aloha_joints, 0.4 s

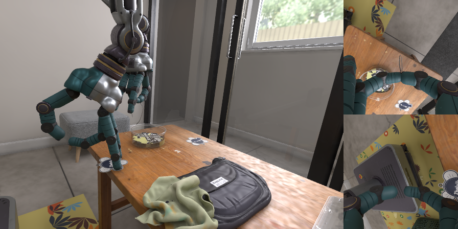R joints -15 78 -13 96 19 36 22, 451 44 81, -45 21 -87, 78 -37 -50, 14, tips 0 -23 208, 37 164 206, 0 20 210, -37 164 207. L joints 24 73 28 72 -64 52 -118, 800 233 145, 0 0 -100, 86 50 0, 0, tips 0 13 206, 37 -133 230, 0 -9 209, -37 -125 232. Torso joints 13. Camera 364 -522 299, 64 73 -23, 76 -64 8
[0.411, 1.272, 0.482, 1.257, -1.121, 0.911, -2.052, 0.00, 0.000, 0.013, 0.206, 0.037, -0.133, 0.230, 0.000, -0.009, 0.209, -0.037, -0.125, 0.232, -0.269, 1.356, -0.224, 1.671, 0.329, 0.636, 0.377, 0.07, 0.000, -0.023, 0.208, 0.037, 0.164, 0.206, 0.000, 0.020, 0.210, -0.037, 0.164, 0.207, 0.013]

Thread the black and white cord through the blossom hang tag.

[0.411, 1.273, 0.482, 1.257, -1.121, 0.912, -2.052, 0.00, 0.000, 0.003, 0.200, 0.037, -0.141, 0.224, 0.000, 0.008, 0.199, -0.037, -0.124, 0.232, -0.249, 1.371, -0.221, 1.634, 0.324, 0.693, 0.370, 0.07, 0.000, -0.023, 0.208, 0.037, 0.161, 0.209, 0.000, 0.020, 0.210, -0.037, 0.162, 0.208, 0.013]
